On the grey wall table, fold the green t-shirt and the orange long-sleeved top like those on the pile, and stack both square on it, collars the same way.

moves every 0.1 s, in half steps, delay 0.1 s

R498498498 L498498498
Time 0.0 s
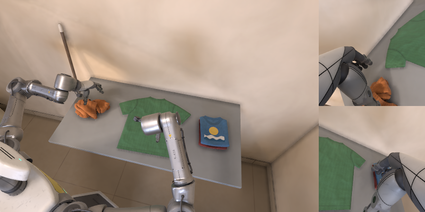C552 R507706373500600500558500581104t509490633i525612635m507613635r489613631e519693278 L404722438500600500442500419104t509510633i525388635m507387635r489387631e307702437

B501497502
B503489508
B507478517
B510466525
B513456532
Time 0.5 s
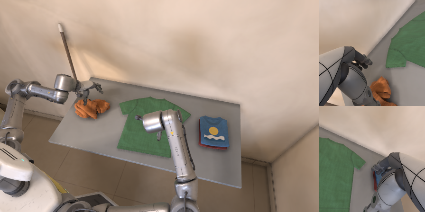C552 R509706376500600500555500583104t509490633i525612635m507613635r489613631e524693280 L404722438500600500444500417104t509510633i525388635m507387635r489387631e308702434

B516448538
B519442543
B520438547
B521436549
B521436549
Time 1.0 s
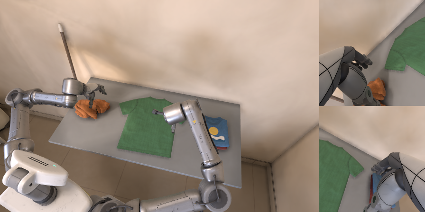C552 R525706388500600500542500591104t509490633i525612635m507613635r489613631e552693295 L412722434500600500458500409104t509510633i525388635m507387635r489387631e316702416

B521438547
B519442544
B517447539
B514455534
B510465526
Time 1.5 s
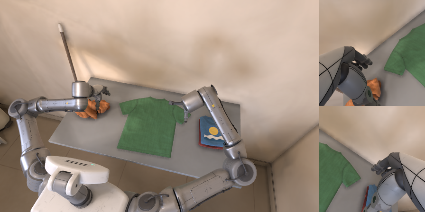C552 R540707405500600500526500597104t509490633i525612635m507613635r489613631e584693321 L421722431500600500474500404104t509510633i525388635m507387635r489387631e330702396

B507475519
B504486510
hold
hold
hold
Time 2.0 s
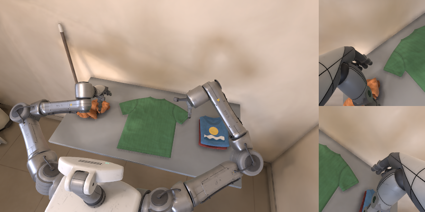C552 R542706409500600500523500597104t509490633i525612635m507613635r489613631e590693327 L422722431500600500477500403104t509510633i525388635m507387635r489387631e332702392

hold
hold
hold
R494500498500500502500
R484504495500498508500
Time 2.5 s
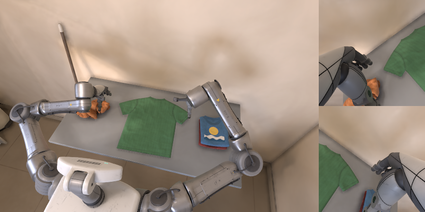C552 R542706409499600500523500597104t509490633i525612635m507613635r489613631e590693327 L422722431500600500477500403104t509510633i525388635m507387635r489387631e333702392

R470512492499496514500e502508498
R457518489499496524500e502508496
R441522487498496534500e504516494
R427524480495496544500e507522490
R415522473491496554500e507528490
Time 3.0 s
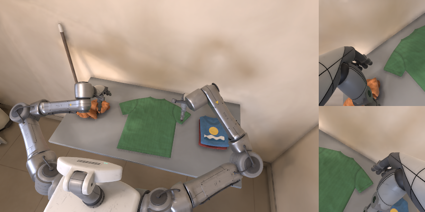C552 R530711407480598498519506598104t509490633i525612635m507613635r489613631e590695326 L422722431500600500477500403104t509510633i525388635m507387635r489387631e333702392

R404516464486498563500e509532486
R396504460480504575500e507530486
R394486456473510585500e511532479
R396464458466514594500e507536480
R404434468458518604500e507536486
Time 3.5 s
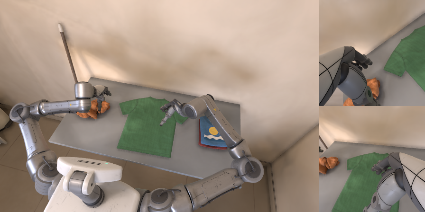C552 R499709396420558484508536593104t509490633i525612635m507613635r489613631e593703320 L422722431500600500477500403104t509510633i525388635m507387635r489387631e333702392

R419408483449524611500
R446388505439530617500e502538492
R478388529429534620500e503534490
R515402557417538621500e500538494
R545434581407540621500e496548502
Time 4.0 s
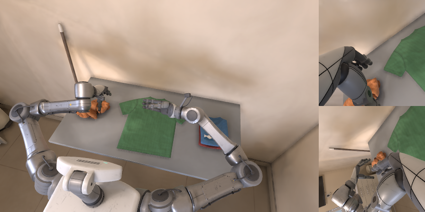C552 R487681399406466502475572565104t509490633i525612635m506613635r489613631e594709319 L422722431500600500477500403104t509510633i525388635m507387635r489387631e333702392

R566470600397540620500e494546508
R566506606389536618500
R544534605385526614500
R509552593385518610500
R468572574384510601500e457534578
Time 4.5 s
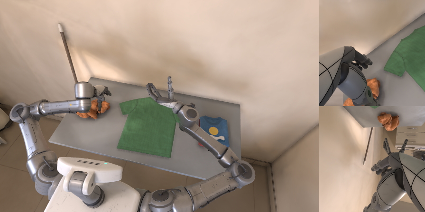C552 R503680431484449584410543509104t509490633i525612635m506613635r489613631e590721326 L422722431500600500477500403104t509510633i525388635m507387635r489387631e333702392

R433592548383506589500e451526583
R409610517381502575500e447520581
R393620486382502561500e445514577
R384618455385500547500e444508573
R386610431392500532500e444504567
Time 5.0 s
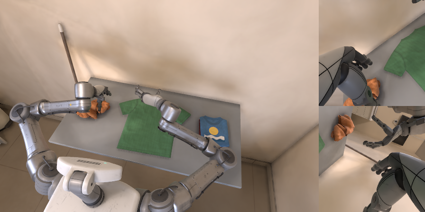C552 R484710436494536593401484500104t509490633i525612635m506613635r489613631e579726342 L422722431500600500477500403104t509510633i525388635m507387635r489387631e333702392

R395598410401500518500e448498559
R410582399409500509500e449496553
R426568394420498499500e451496547
R442556396430498494500e456496539
R456544403441498489500e462496534
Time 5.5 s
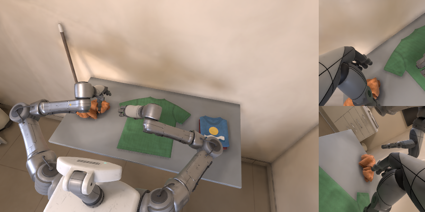C552 R458737406490594532403483518104t509490633i525612635m506613635r489613631e563727359 L422722431500600500477500403104t509510633i525388635m507387635r489387631e333702392

R469532414451498487500e466496528
R480522429463498488500e471498522
R487514447475498490500e481498515
R494508464482498493500e485498511
R497502482
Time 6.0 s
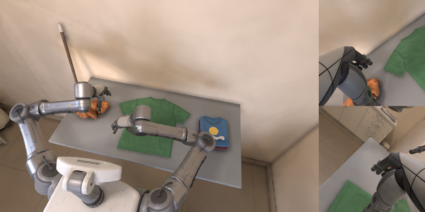C552 R453743389499600503402499519104t509490633i525612635m506613635r489613631e557726364 L422722431500600500477500403104t509510633i525388635m507387635r489387631e333702392

hold
R502498498
R502498498500500500500
hold
R500500498t500503501i500497501m500497500r500497500 L504504502500504500500t500497501i500503501m500503500r500503500
R498506498t501505501i500495501m500495500r500495500 L509514515500514500500t500497501m500501500r500505500
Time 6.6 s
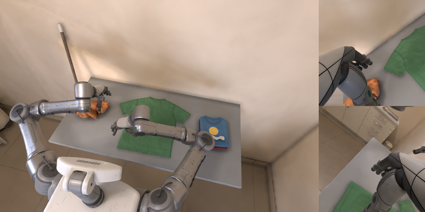C552 R453744388500600500402500519104t509490633i525612635m506613635r489613631e556726364 L422722431500600500477500403104t509510633i525388635m507387635r489387631e333702392

R496510496t501507500i500493500m500495500r500495500 L515524525500520500500t500488503i500506502m500503501r500506500
R496512498t501504500i500497500m500495500r500495500 L516528529500524500500t500499500i500501500m500502500r500501500
R496512496t501505499i500496499m500493500r500493500 L516528529502524500500t500498500i500503500m500506500r500503500
R496512496t501505500i500496500m500491500r500495500 L516526529502524500500t500498499i500504499m500508500r500506500
R494512496t501507500i500493500m500494500r500494500 L516526529502524500500t501493499i500508499m500510500r500509500
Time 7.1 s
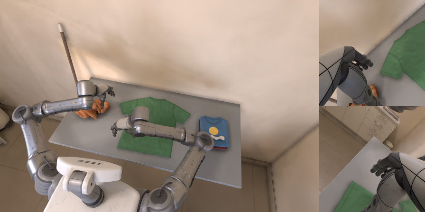C552 R452747388500600500402500519089t510499634i525604636m506604635r489604631e555729364 L425729438499600500459500409094t510504635i525393636m506393635r489393631e334709393

R496512496t501506500i500492500m500493500r500493500 L516526527500524498500t501492499i500510499m500511499r500510500
R496512496500502500500t501507500i500490500m500494500r500490500 L516526529500522498500t501492500i500510500m500511500r500511500
R496512498t501509500i500489500m500491500r500489500 L516526529502522498500t501491500i500510500m500511500r500511500
R496512498500500500500t502510500i500489500m500491500r500489500 L516526529502524500500t502490500i500511500m500511500r500511500
R496512496t502511500i500490500m500489500r500489500 L516526527500524500500t502490500i500511500m500510500r500510500
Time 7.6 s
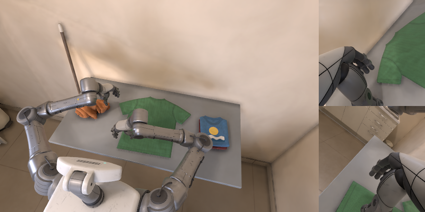C552 R450750387500600500402500520068t512508634i525592636m506593635r489593631e555731364 L429736446500600500442500419069t511493634i525407635m506408635r489408631e335713393

R496510496t502511500i500490500m500489500r500489500 L516526527500524500500t502490500i500511500m500510500r500505500
R496510496t502510501i500495500m500489500r500495500 L514526529502522500500t502490500i500506500m500505500r500505500
R496512498t501507501i500495500m500495500r500495500 L515528525502522500500t501491500i500505500m500505500r500505500
R494516496t500502500i500496500m500496500r500497500 L515532519500520498500t500497500i500503500m500502500r500506500
R494520496t500500499i500498500m500499500r500497500 L515534513500518498500t501488498i499510499m500506499r500505500
